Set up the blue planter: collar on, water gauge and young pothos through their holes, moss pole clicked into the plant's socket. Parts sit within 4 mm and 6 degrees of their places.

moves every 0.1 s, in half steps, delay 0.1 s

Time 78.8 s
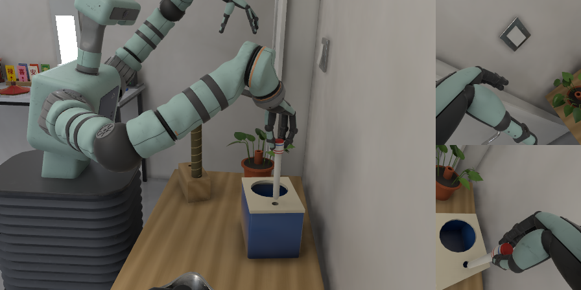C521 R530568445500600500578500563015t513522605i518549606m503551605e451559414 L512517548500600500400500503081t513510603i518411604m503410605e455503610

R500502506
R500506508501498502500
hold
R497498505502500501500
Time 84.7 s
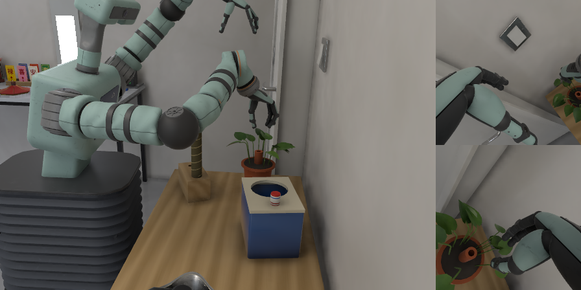C521 R529583520500600500594501533031t513517605i518561605m503561606e476561448 L512517549500600500400500503081t513510603i518411604m503410605e455502610

R496526516
hold
hold
hold
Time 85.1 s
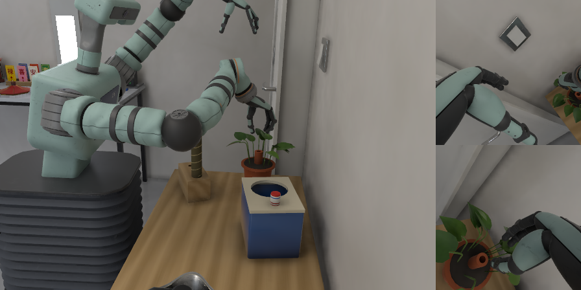C521 R529587522500600499595500532031t513517605i518561605m503561606e476563450 L512517548500600500400500503081t513510603i518411604m503410605e455502610

hold
hold
R498498499
R497498497
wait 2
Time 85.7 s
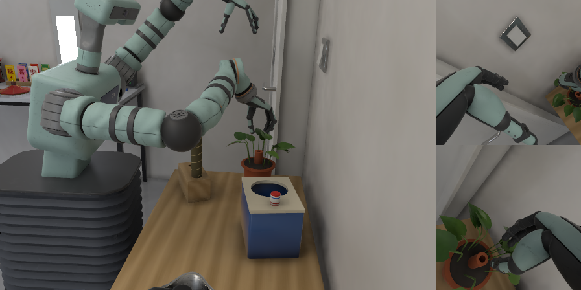C521 R529587522500600499595500532031t513517605i518561605m503561606e476563449 L512517549500600500400500503081t513510603i518411604m503410605e455502610

hold
R498520501502500501500
R498542499
R499556498
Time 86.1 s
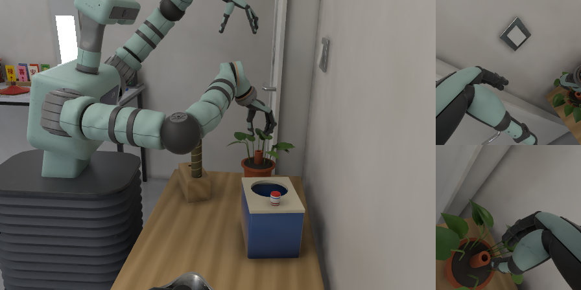C521 R529592522499600500595500532031t513517605i518561605m503561606e475566448 L512517549500600500400500503081t513510603i518411604m503410605e455502610

R499560498
R498558499
R496550501
R498538501
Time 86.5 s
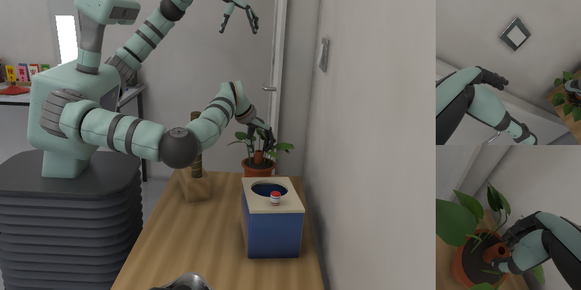C521 R529605522499600500595500532030t513518605i518561605m503561606e474574448 L512517549500600500400500503081t513510603i518411604m503410605e455502610

R498524499
R496512499
hold
hold
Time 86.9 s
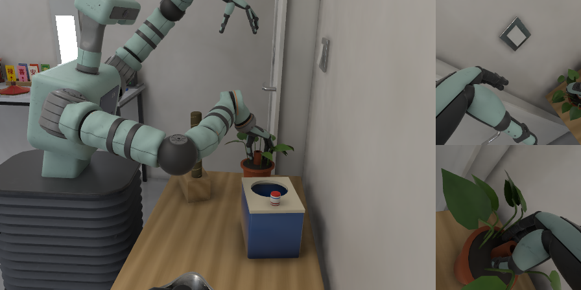C521 R529609522500600500595500532030t513518605i518561605m503561606e474577448 L512517548500600500400500503081t513510603i518411604m503410605e455502610

R498496501t500499499
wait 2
R495496495499502498500
R493494491t500499500
hold
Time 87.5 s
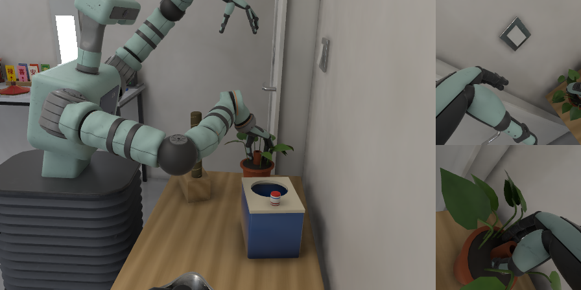C521 R529609521500600500595500531031t513518604i518561605m503561606e474577447 L512517549500600500400500503081t513510603i518411604m503410605e455502610

R496496499
Rt500499501
hold
Rt500501501i500497500m500496500
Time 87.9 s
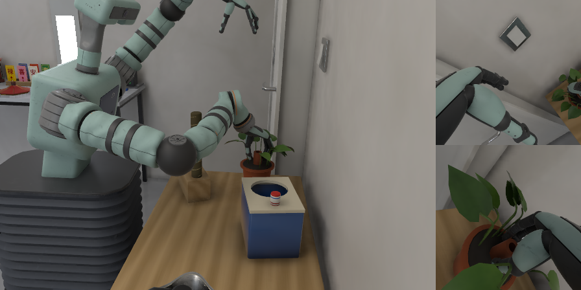C521 R528608520500600500595500531032t513517604i518561605m503561606e473576447 L512517548500600500400500503081t513510603i518411604m503410605e455502610

Rt500505500i500495500m500494500
Rt500506500
Rt500506500i500495500m500494500
Rt500505500i500495500m500494500
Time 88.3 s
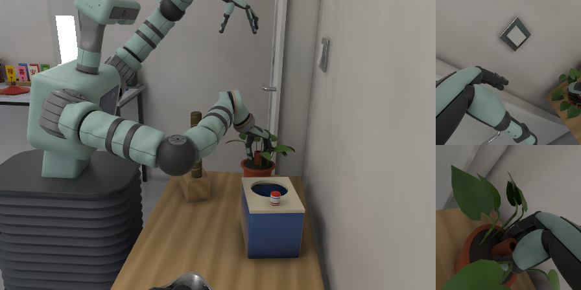C521 R528608520500600500595500531023t512521605i518557605m503556606e473576447 L512517548500600500400500503081t513510603i518411604m503410605e455502610

Rt500505500i500495500m500499500
Rt500500499i500495500m500500499
Rt501506498i500497499m500496498
Rt501514496i499493497m501492497
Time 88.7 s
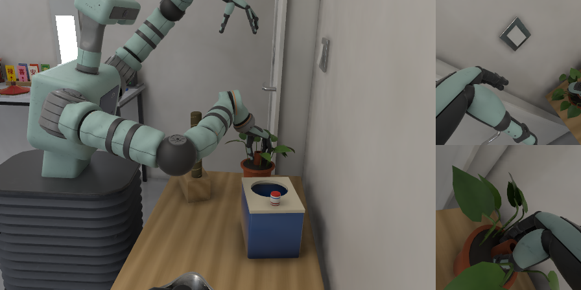C521 R528608521500600500595500531018t512522605i518553606m503554606e473576447 L512517548500600500400500503081t513510603i518411604m503410605e455502610

Rt502518495i499492497m501492498
R498492499
R498472499
R497448497t501517495i500491497m500492497
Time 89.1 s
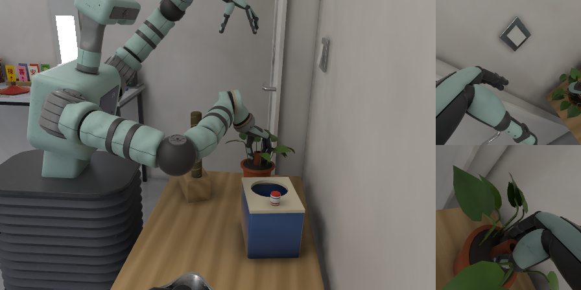C521 R528607520500600500595500531016t513524605i517552605m504553606e474575446 L512517548500600500400500503081t513510603i518411604m503410605e455502610

R497426482500496500500t501519494i500489496m500491496
R496412464500494500500t501521493i500488496
R496410447500494500500t501522492i499487495m500490496
R495416439500494500500
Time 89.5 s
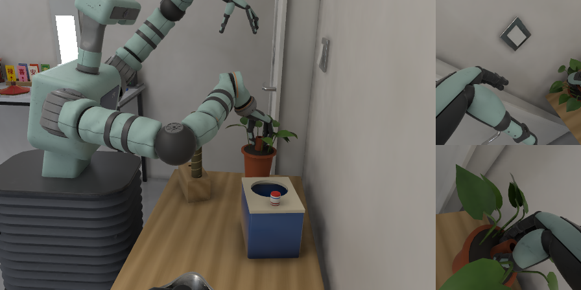C521 R528592515500600500594500534015t514525605i518552605m503553606e473569443 L512517549500600500400500503081t513510603i518411604m503410605e455502610

R495422431498494501500
R498426426498494501500
R498432419500494500500
R499440415500494500500
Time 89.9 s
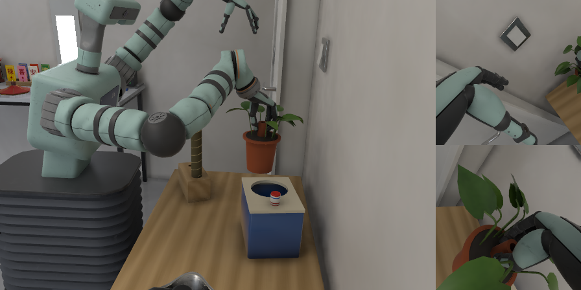C521 R528575497500600500592500539015t514525605i518552605m503553606e467558431 L512517548500600500400500503081t513510603i518411604m503410605e455502610

R500450411498494501500
R501460408498494501500e471498464
R501474406500494500500
R501490408500496500500t500521492
